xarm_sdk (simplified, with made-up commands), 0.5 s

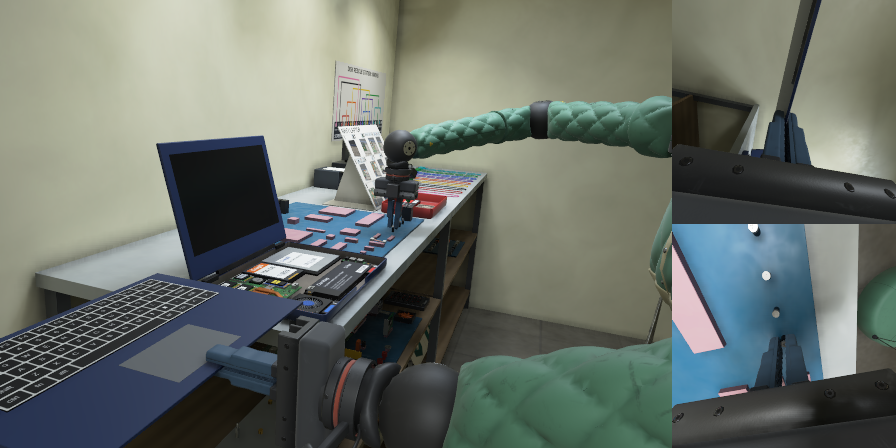R 735 -320 31, 0 0 -100, -100 -1 0, 6. L 654 613 89, 100 0 0, 0 0 100, 3. Base. Camera 392 999 343, 35 -91 -23, -93 -37 6
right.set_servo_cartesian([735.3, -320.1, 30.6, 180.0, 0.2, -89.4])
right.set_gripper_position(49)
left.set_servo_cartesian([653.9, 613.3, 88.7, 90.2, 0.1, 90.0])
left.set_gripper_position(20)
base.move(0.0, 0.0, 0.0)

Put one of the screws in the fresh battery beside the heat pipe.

right.set_servo_cartesian([735.6, -319.3, 45.3, 180.0, 0.2, -89.4])
right.set_gripper_position(3)
left.set_servo_cartesian([653.9, 613.1, 89.5, 89.6, 0.1, 90.0])
left.set_gripper_position(0)
